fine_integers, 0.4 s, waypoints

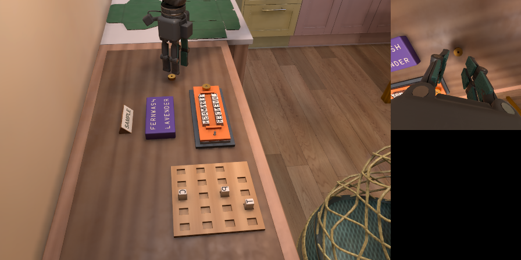R 810 -151 73, 0 0 -100, -31 -95 0, 40. Camera 630 606 555, 11 -71 -70, -99 -16 1
81003,-15075,7264,31023,-4937,18,3956

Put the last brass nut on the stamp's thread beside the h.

81244,-15390,3157,31050,-4737,12,3959
